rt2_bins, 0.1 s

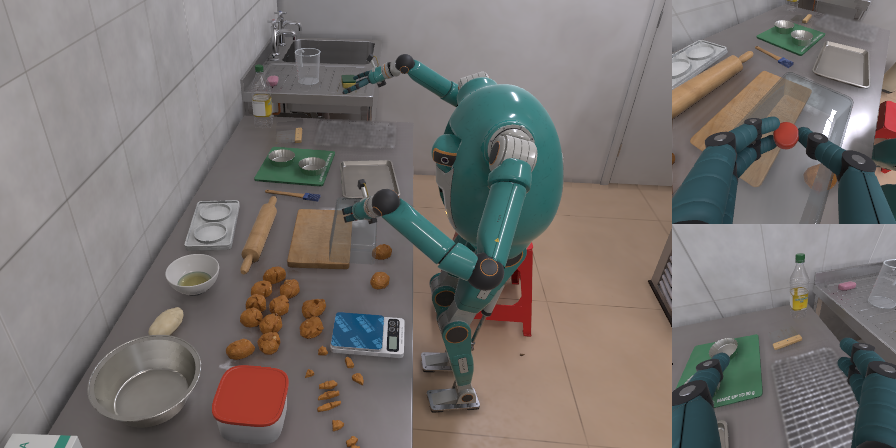R 396 -600 270, 82 -32 -47, -37 -93 -1, 122, tips 0 -70 146, 12 69 147, -12 69 147. L 422 168 164, 29 -74 -61, -93 -37 1, 18, tips 0 22 145, 12 -13 146, -12 -14 146. Base. Camera 507 1561 1078, -2 -83 -56, -100 2 -1

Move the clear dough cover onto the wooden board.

0 128 128 128 128 128 128 10 128 128 128 128 128 128 128 128 128 142 115 128 128 128 129 248 128 128 128 128 128 128 128 128 128 128 128 128
